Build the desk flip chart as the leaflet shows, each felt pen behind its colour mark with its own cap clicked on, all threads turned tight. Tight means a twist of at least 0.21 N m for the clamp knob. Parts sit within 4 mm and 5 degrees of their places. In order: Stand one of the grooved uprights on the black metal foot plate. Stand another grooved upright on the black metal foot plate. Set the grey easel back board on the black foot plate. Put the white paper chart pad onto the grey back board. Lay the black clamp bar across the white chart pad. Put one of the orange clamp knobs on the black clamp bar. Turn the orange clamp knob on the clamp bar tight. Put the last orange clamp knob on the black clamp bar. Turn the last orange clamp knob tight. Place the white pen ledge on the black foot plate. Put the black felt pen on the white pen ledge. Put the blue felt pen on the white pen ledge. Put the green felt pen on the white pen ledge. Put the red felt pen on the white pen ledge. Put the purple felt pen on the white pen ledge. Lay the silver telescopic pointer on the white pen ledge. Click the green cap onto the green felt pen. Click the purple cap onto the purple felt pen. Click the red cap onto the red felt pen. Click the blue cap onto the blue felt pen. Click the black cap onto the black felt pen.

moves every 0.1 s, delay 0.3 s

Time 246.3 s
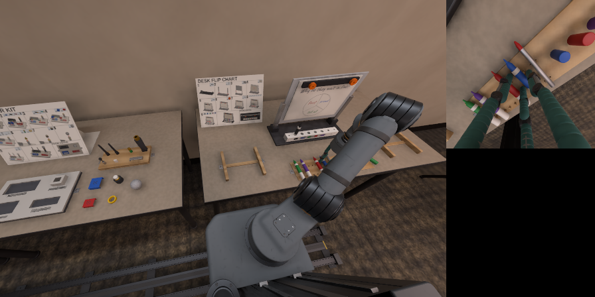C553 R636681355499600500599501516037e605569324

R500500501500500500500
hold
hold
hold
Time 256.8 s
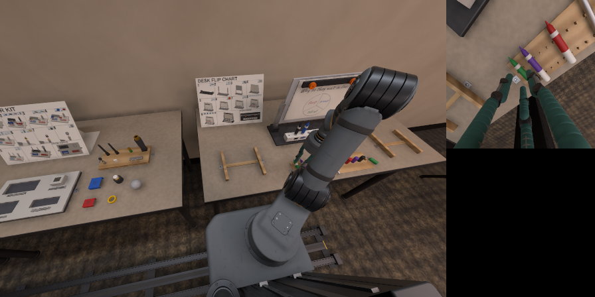C553 R597670349499600501599501516037e577550318

hold
hold
hold
R500511499
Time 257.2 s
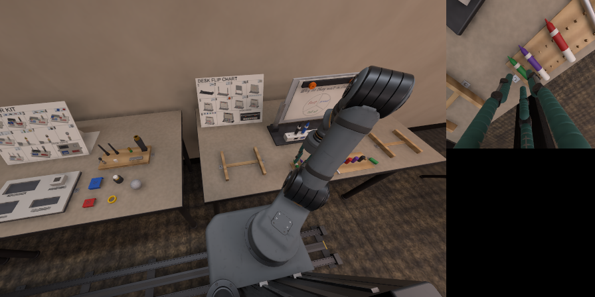C553 R596670349499600500599501516037e577550318

R500522499500501500500
R500526499
R500522500
R500513500
R501505500
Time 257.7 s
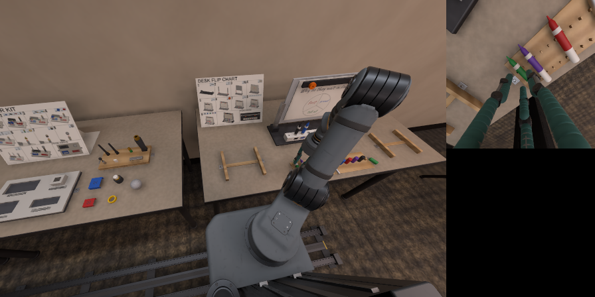C553 R596676349499600500599501516037e580554324

hold
hold
R500500500500500500488
hold
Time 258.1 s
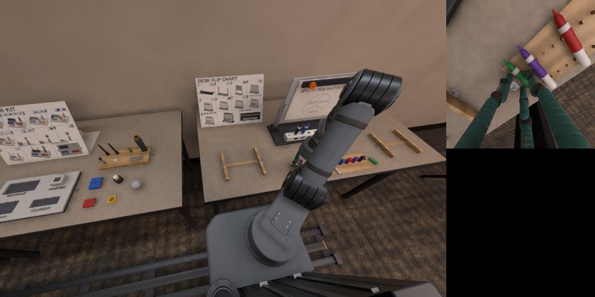C553 R597682349499600500599501516037e582556326

hold
hold
hold
hold
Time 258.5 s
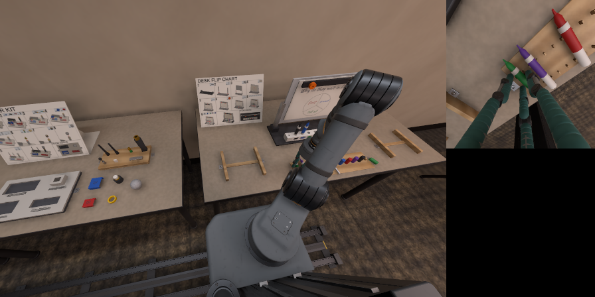C553 R597682349499600500599501516028e582556326

R499495500
R499488500500499500490
R499474500501499500490
R500464501501500500490
R502459502502500500500
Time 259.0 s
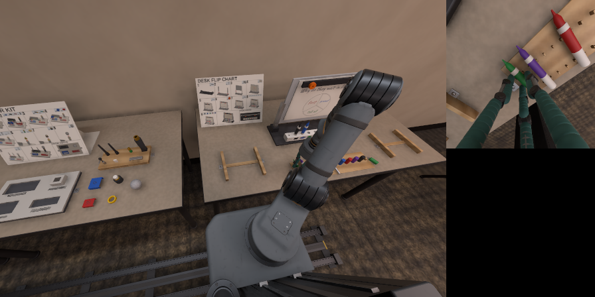C553 R596681348499600500599501515028e581555324

R504457507504499501500e490487468
R508458513509499504500e498490468
R511462519514498506500e504494471
R512473523517498506500
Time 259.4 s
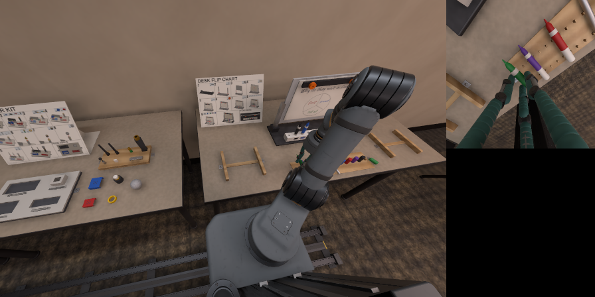C553 R597665349499600503599500516026e574548312

R512484524518498506500
R513492525519497506500
R514495525519497506500
R514497524519498506500
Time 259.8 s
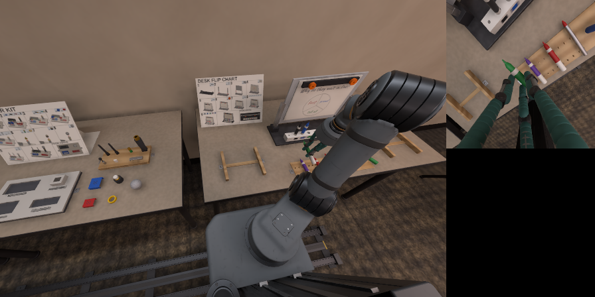C553 R601651357493598520598503519026e576546304

R514497524519498506500
R514496524520498506500
R515496524520498506500
R515496524519498505500
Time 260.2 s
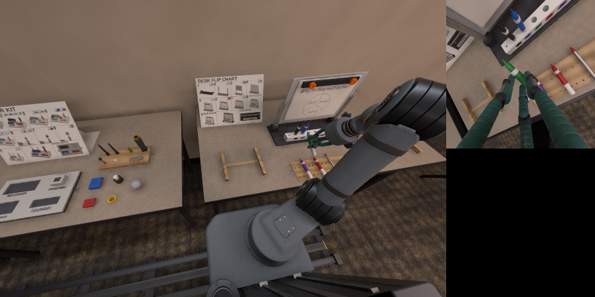C553 R607648369482586547597506525026e589549301

R514496524519499505500
R514497524519499505500
R515496523519498506500
R515496523519498506500
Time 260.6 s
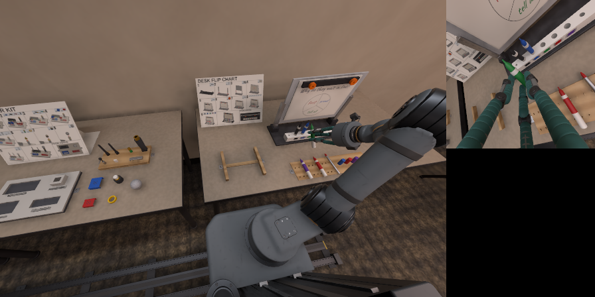C553 R612647378474571566595507530026e599554302

R515497523519499506500
R514499523519499505500
R514502523519499505500
R515509523519498506500
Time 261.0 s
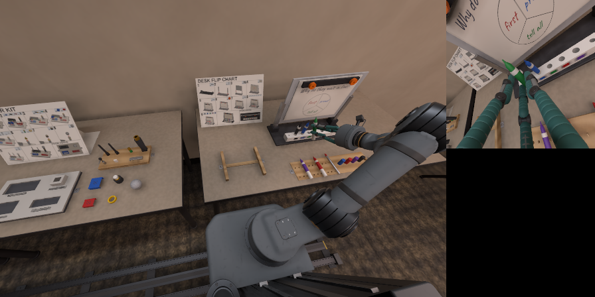C553 R618645388466547581593506535026e612565305

R515516522519499506500
R513522519517499505500
R510524516514500504500
R506516509508501503500
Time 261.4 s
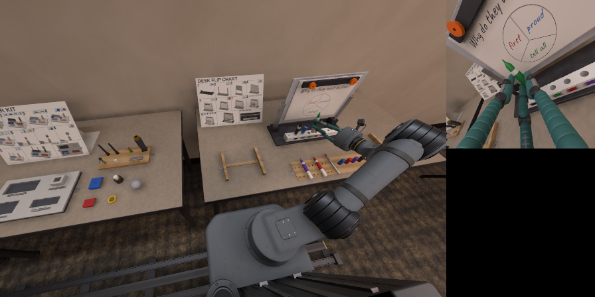C553 R624646399460520589591503540026e624584312

hold
hold
hold
hold
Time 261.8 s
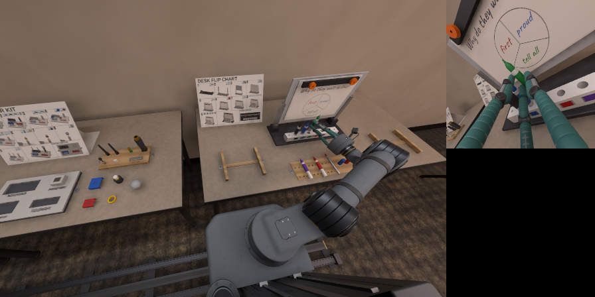C553 R628654405458499591591500542026e629609316

hold
hold
hold
hold
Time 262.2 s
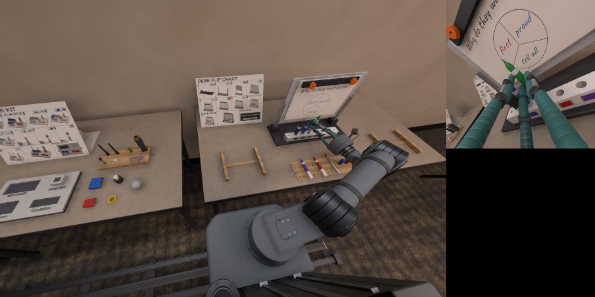C553 R628654405458499591591500542026e629608317

R500503500
R500506499
R501508499
R501508500
R500506500
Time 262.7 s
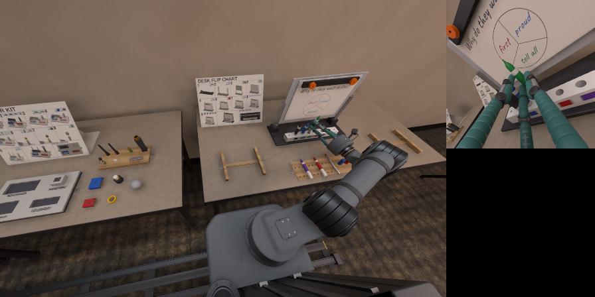C553 R628656405458499591591500542026e630609317

R500505500
R500505500
R500504500
R499503500
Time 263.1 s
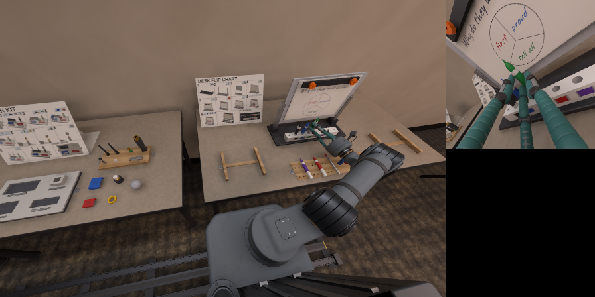C553 R628658405458499591591500542026e630612317

hold
hold
R499505500
R499511500
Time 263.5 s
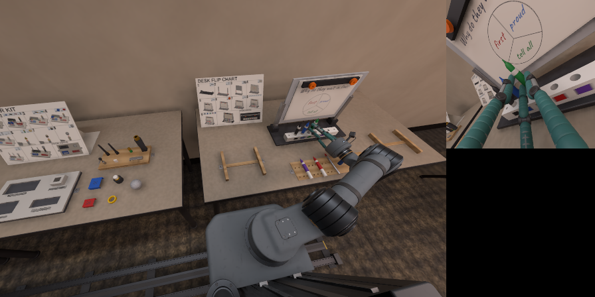C553 R628660405458499591591500542026e630613317

R499513500
R499512501
R499508500
hold
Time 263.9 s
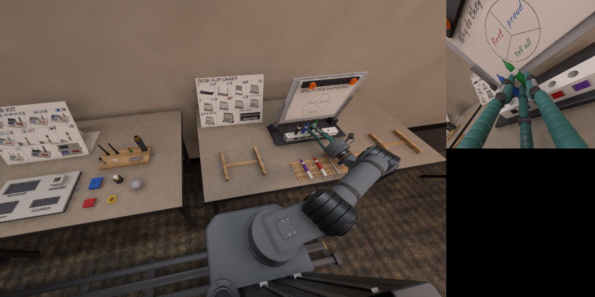C553 R628663405458499591591500542026e630617317

hold
hold
R500500500500500500511
hold
hold
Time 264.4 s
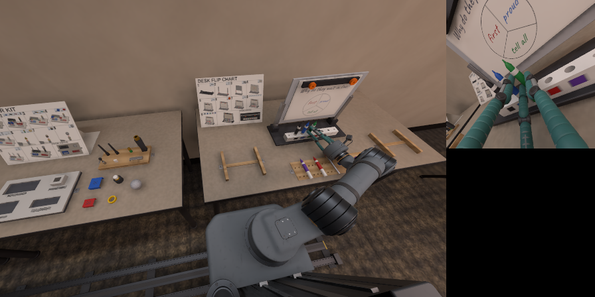C553 R628665405459499591591500541026e630619317

hold
hold
hold
hold
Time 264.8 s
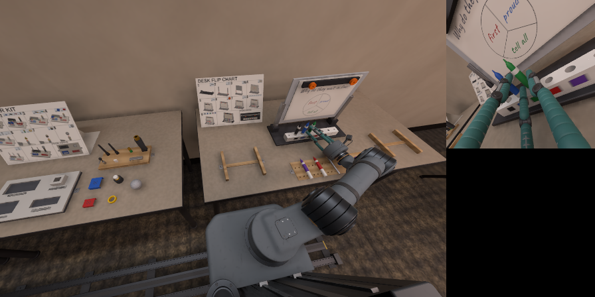C553 R628665405458499591591500542037e630619317

hold
hold
R501500500
hold
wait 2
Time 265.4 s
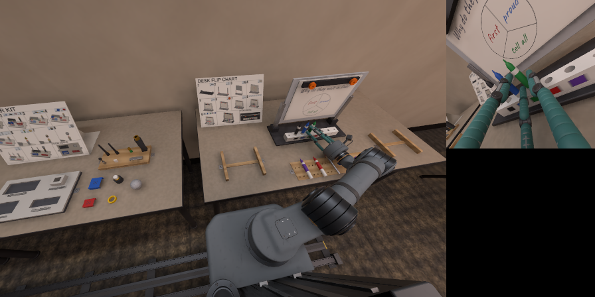C553 R628665405459499591591500541037e630619317

R504486490
R509473480
R511471476499500500500
R508478479498499500500
